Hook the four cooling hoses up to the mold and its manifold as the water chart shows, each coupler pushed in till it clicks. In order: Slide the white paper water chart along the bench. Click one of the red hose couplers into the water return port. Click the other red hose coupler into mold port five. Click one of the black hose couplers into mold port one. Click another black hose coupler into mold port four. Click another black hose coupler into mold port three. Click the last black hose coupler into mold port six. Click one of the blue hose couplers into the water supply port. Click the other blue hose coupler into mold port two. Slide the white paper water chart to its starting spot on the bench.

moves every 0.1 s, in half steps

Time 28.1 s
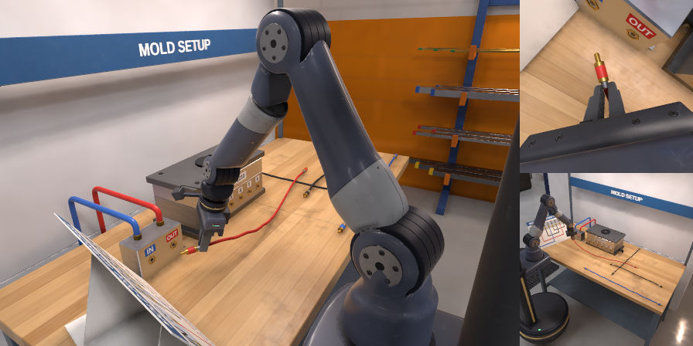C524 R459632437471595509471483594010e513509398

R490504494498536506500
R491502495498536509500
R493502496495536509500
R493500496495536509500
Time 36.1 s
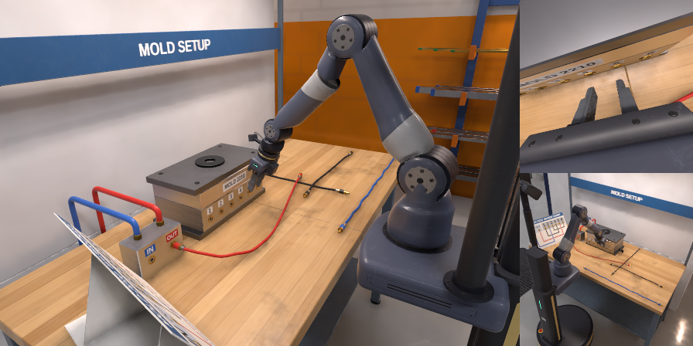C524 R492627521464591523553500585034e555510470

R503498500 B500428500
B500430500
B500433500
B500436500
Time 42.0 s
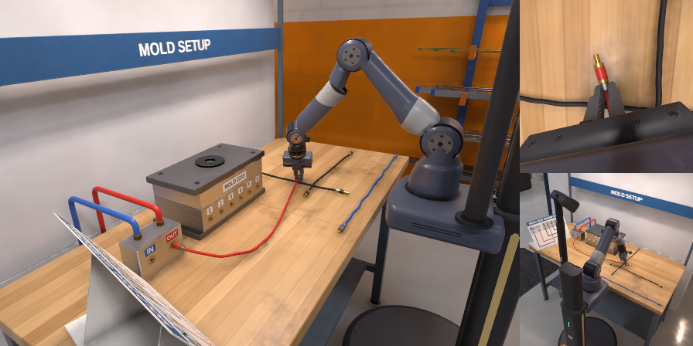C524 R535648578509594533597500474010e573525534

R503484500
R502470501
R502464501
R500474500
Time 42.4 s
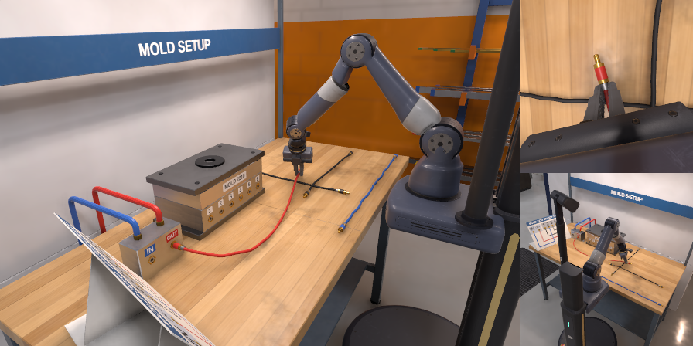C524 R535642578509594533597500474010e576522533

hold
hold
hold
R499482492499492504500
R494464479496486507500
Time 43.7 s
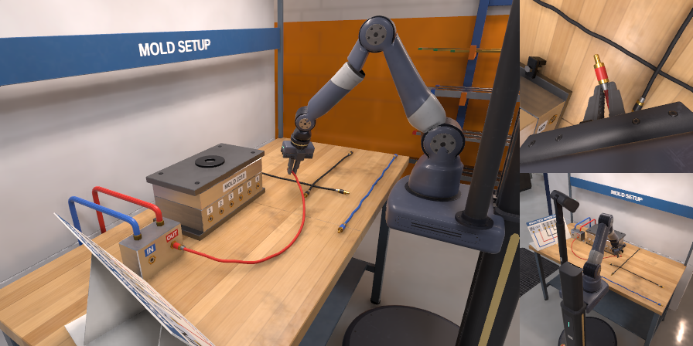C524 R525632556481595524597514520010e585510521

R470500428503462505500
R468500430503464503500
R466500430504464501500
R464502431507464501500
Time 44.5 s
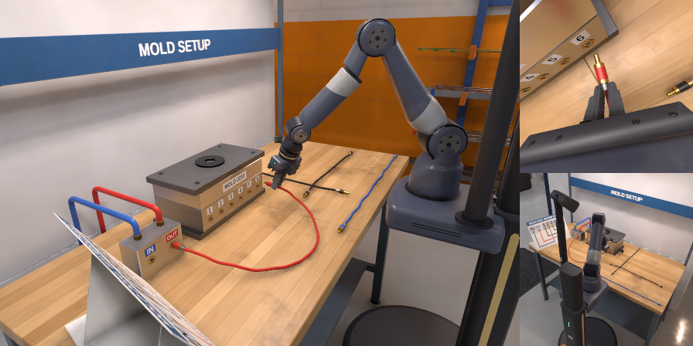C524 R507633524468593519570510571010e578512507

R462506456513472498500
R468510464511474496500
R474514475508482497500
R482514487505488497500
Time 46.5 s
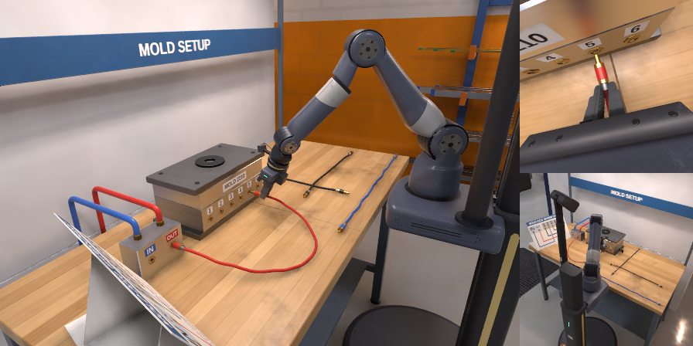C524 R498638519467592521553500585010e571518504

R498500506
R495498506
R495498506
R495498506
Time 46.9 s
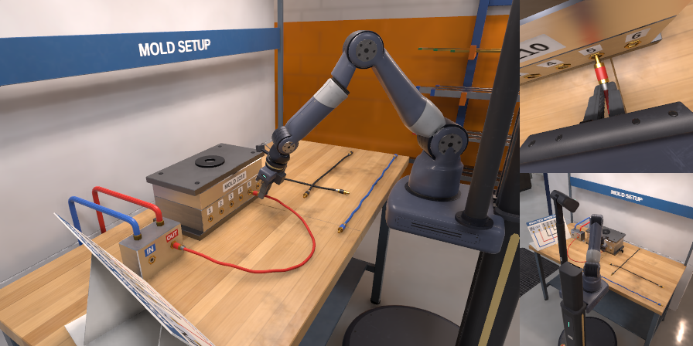C524 R496638520467592521553500585010e571519505

R495498506
R496498505
hold
R497498503
hold
R496498505
R492498506500498503500
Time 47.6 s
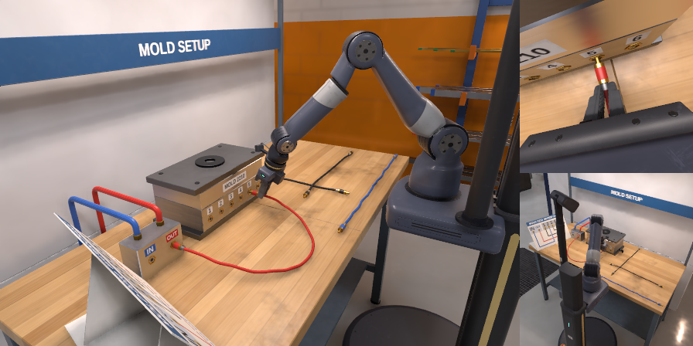C524 R496638520467592521553500585010e570519505

R485496511502500504500
R481496513502500504500
R481494513
R478494516503500505500
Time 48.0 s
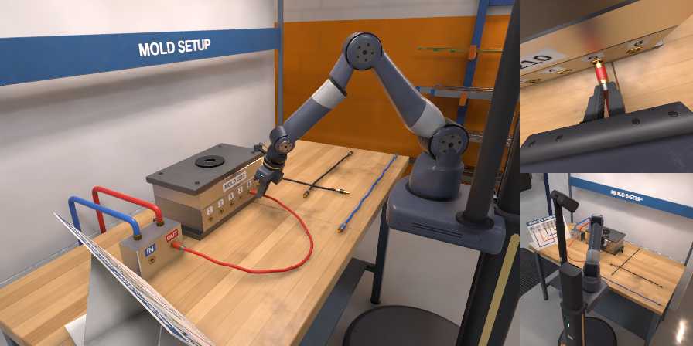C524 R494638521467592521553500585010e569520505

R476494516
hold
hold
R488496508500500506500
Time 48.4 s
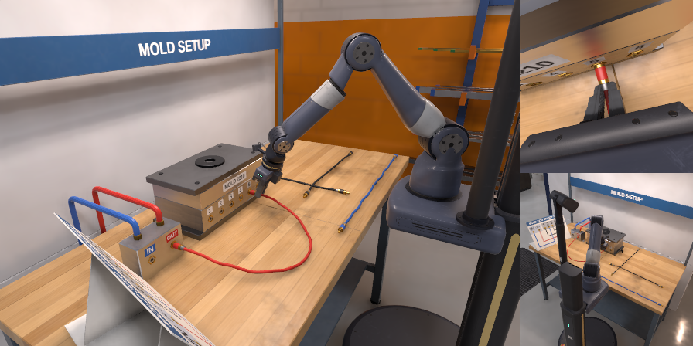C524 R494638521467592522553499585010e569521505

R496498505500500503500
R500498503499500502500
R503498500
R504498501
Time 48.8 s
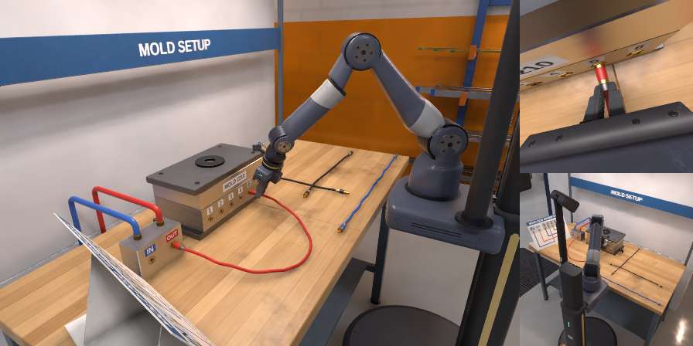C524 R494638521467592521553500585010e569520506

hold
R504498501
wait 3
R503498500500500500524
hold
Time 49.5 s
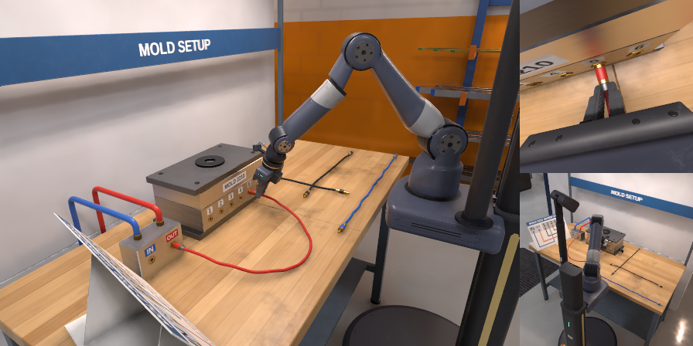C524 R494638521466592521553500585010e569520506

hold
R502498501
hold
hold
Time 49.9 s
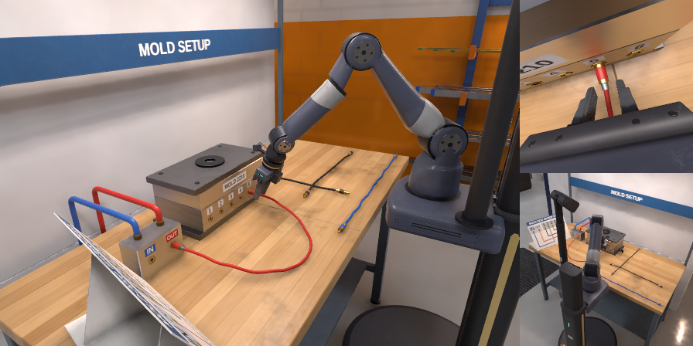C524 R494638521466592521553500585034e569520506

R503494500500498500500
R507478498500494497500
R511460496500490497500
R514458496498480496500
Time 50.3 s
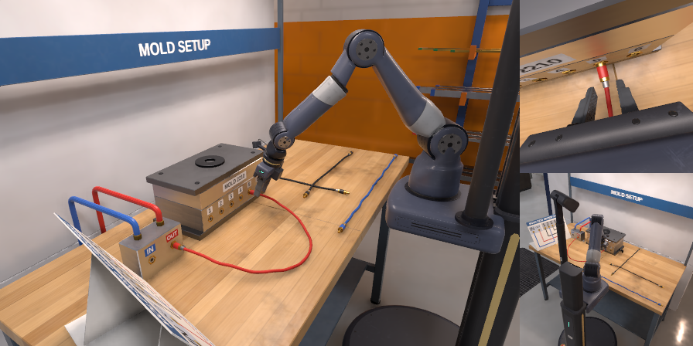C524 R494635521467592520550500586034e572518505

R514464499498472493500
R516474503499468492500
R519484506500468494500
R522490511500466494500
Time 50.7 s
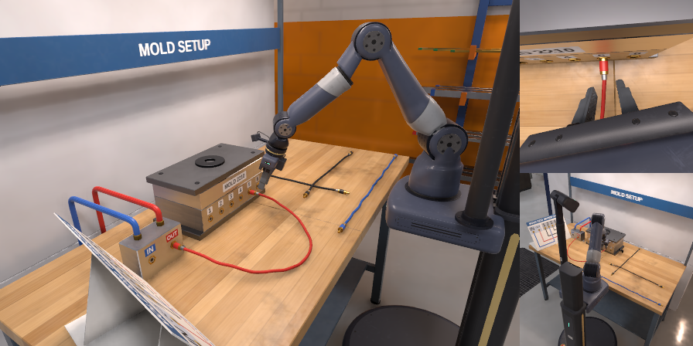C524 R498628521468594512529498596034e577513508

R527494515500466494500
R533498521500468494500
R540500524500468494500
R543502530500468494500
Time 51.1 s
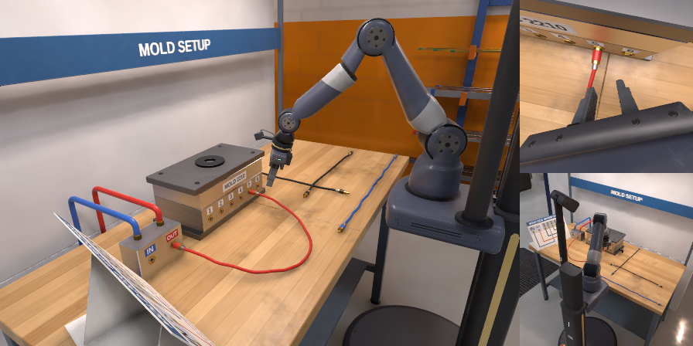C524 R503627525470595505507497600034e580511512

R547506531500468494500
R549508532498468496500
R549508532500468497500
R549508529500468497500
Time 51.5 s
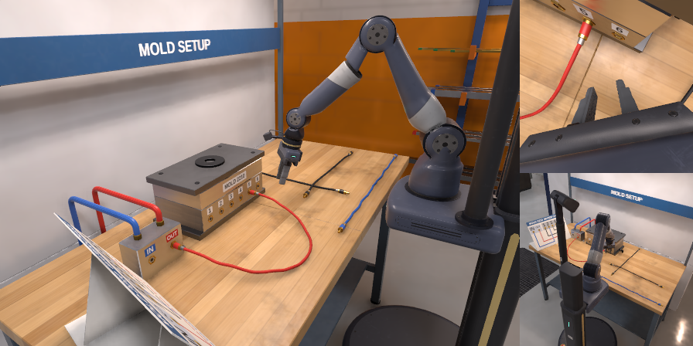C524 R514629532473596497480497598034e584510517

R547508528498468499500
R544506525498466499500
R541506523498464499500
R541504520497462500500
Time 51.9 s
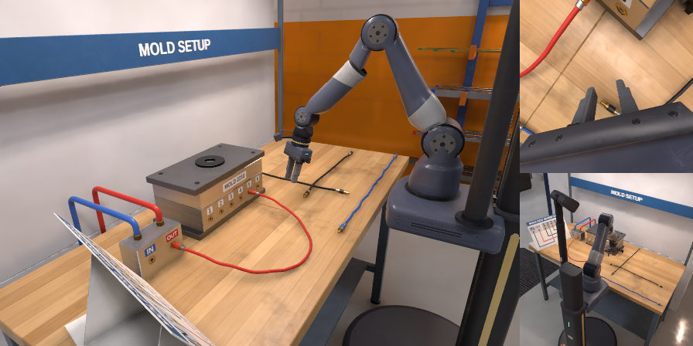C524 R523631538476596490456499590034e587509522

R539504519497462500500
R538502517496462502500
R536502516496462502500
R537502519495462503500
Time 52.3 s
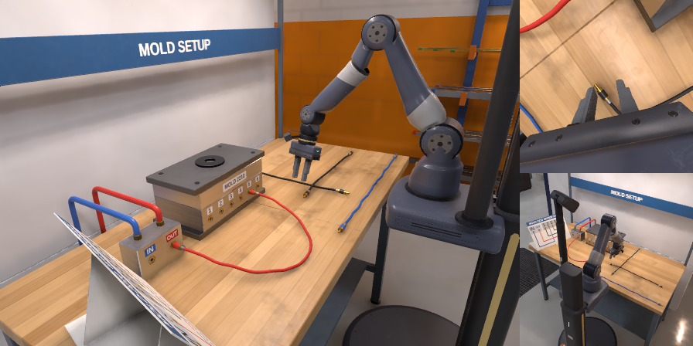C524 R531632542479596481433500574034e589509527

R537502519493462505500
R537504522493462505500
R535508520493464505500
R528516514495472503500
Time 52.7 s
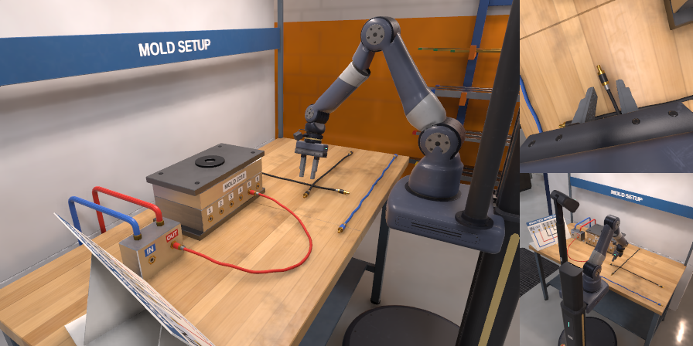C524 R539633546483594471415501552034e591511533

R519520509497482503500
R510514504499492502500
R506504502499498502500
R502498501
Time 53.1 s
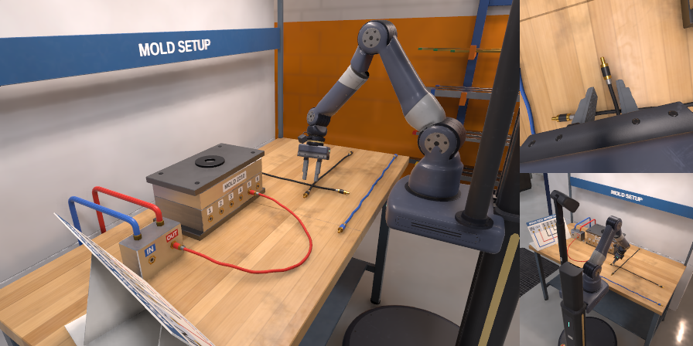C524 R542636548484593468411500545034e590513536

hold
hold
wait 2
R500500497
hold
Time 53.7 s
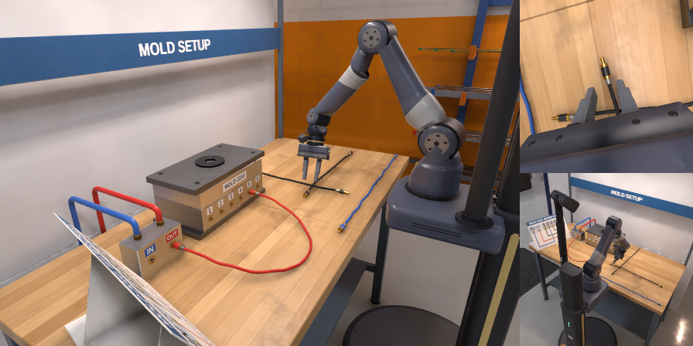C524 R541636548484593468411500545034e590513536

hold
hold
R500520500501500498496
R500540500504500498500
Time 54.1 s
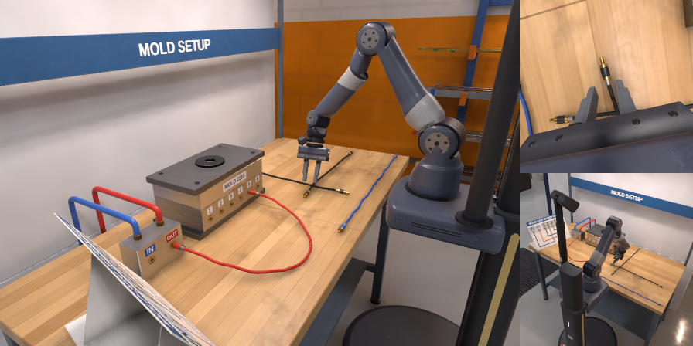C524 R541640547484594468411500545030e589514537

R498548499504500498500
R500540497504502498500
R501530498
R503520500
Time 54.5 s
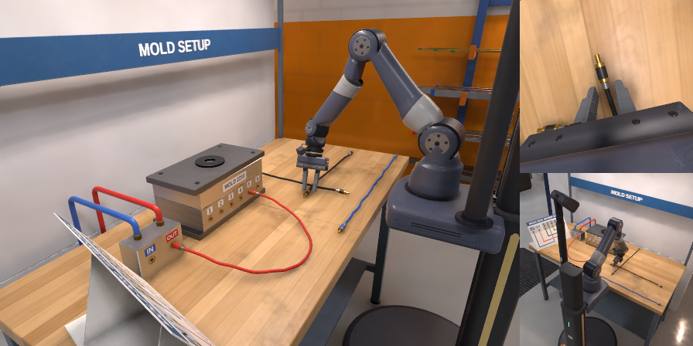C524 R541647547485594471411500545030e584518539

R502510501
hold
hold
R500500500500500500471
hold
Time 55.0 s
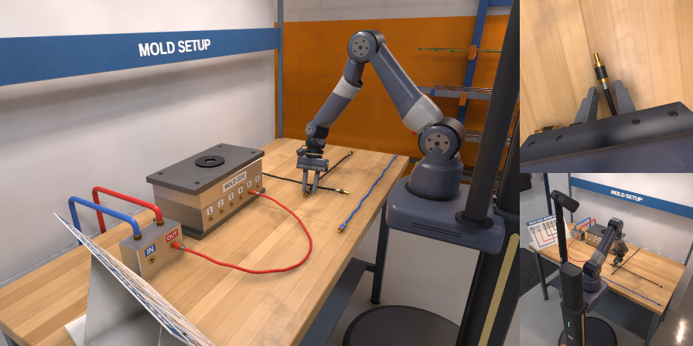C524 R541648547485594471411500546024e583519540

hold
R504500498
hold
hold
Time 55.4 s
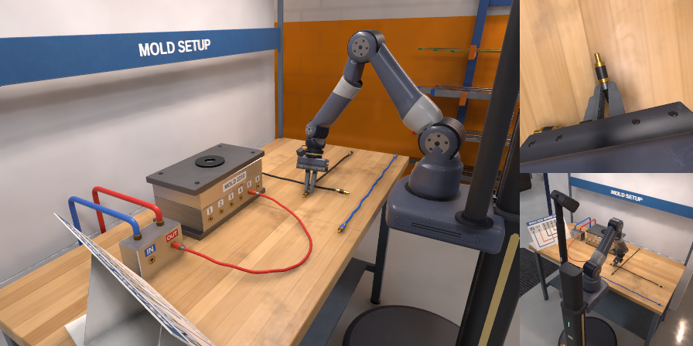C524 R541648547485594471411500546010e583519540

R501496498
R501488498
R503476500
R503464500
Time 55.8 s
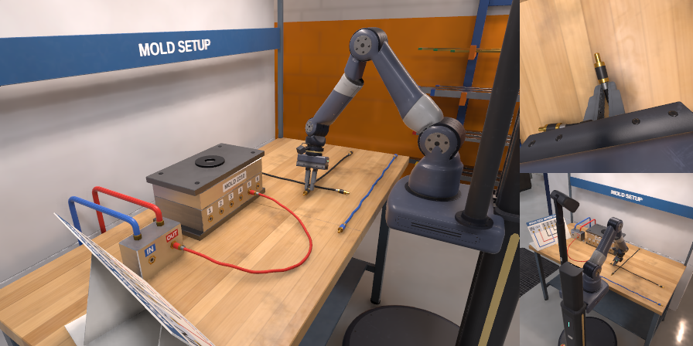C524 R541646547485594471411500546010e584518539

R500468500
R500484500
hold
R503498500
hold
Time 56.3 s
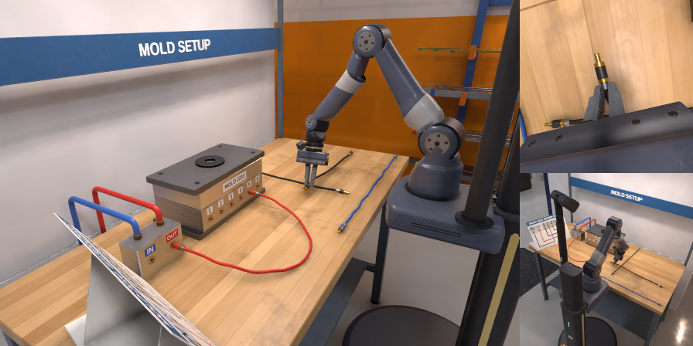C524 R541642547485594471411500545010e586515537

R500490494502504501500
R492474488504510501500
R486466474507518504500
R475466459510528504500
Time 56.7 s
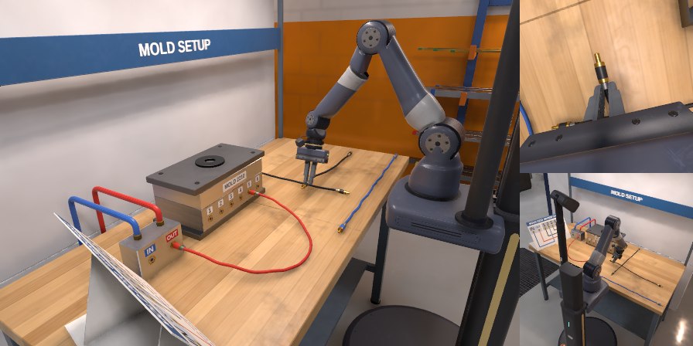C524 R539638545482595475415498552010e589512533

R465474443510532504500
R460484433507532504500
R457492431505532504500
R459498435503530503500
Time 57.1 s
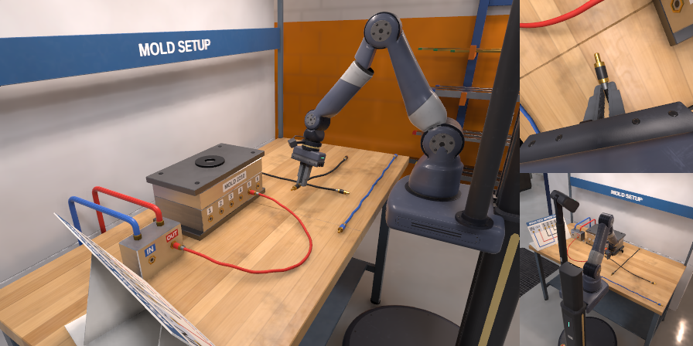C524 R530634531475596485430492571010e589508521

R459500440503528503500
R461502444502526504500
R463500449500524503500
R463500454499524502500
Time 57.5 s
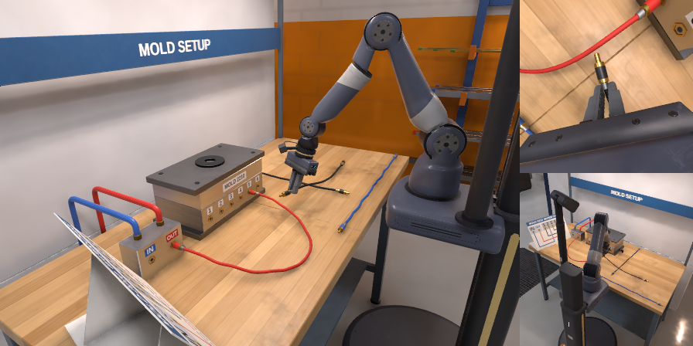C524 R522634520471595491443490582010e585508513

R464500456499524502500
R465500458497524503500
R465498458497524503500
R463500460496524502500
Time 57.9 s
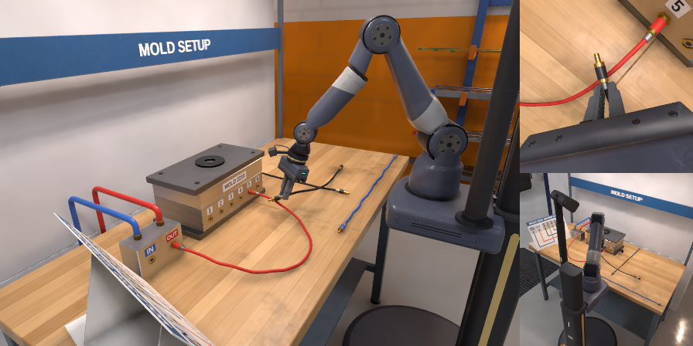C524 R514635510468595495459491591010e581510506

R462500461496524502500
R461498460496524502500
R461498460496526502500
R459498459497526503500
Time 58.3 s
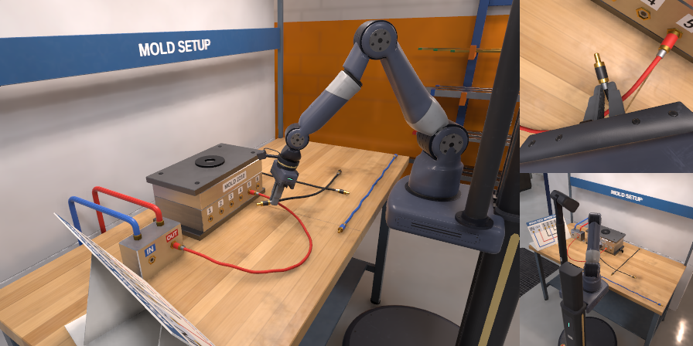C524 R505635501467594499476493597010e577513501

R455500458496528502500
R453498456496530502500
R450498454496532502500
R448498450496534502500
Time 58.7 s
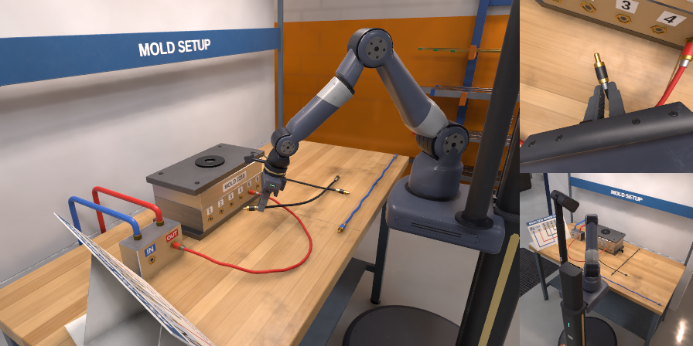C524 R495635491466594503497496600010e572518494

R446498450496536502500
R444496448496536502500
R446498450497536503500
R448500450497536503500
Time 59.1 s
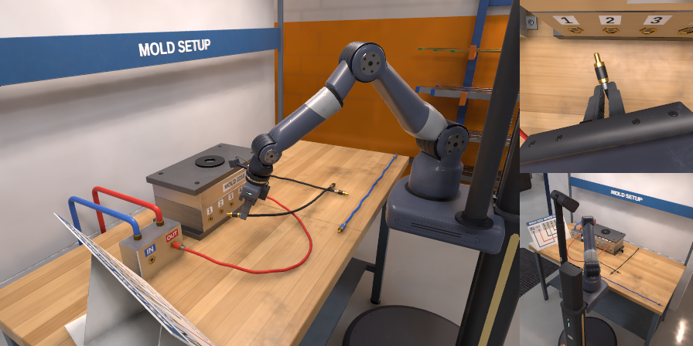C524 R483635479468594509524499597010e565527486

R453500453497532503500
R459500462500528503500
R468504472500522503500
R475508480499516502500
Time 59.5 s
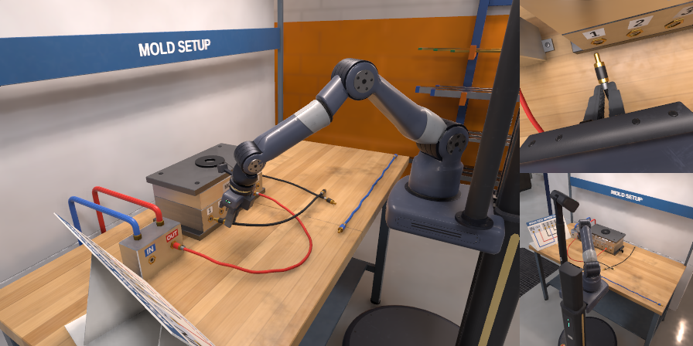C524 R472636469469594516547500588010e560536480

R482508490500510500500
hold
hold
hold
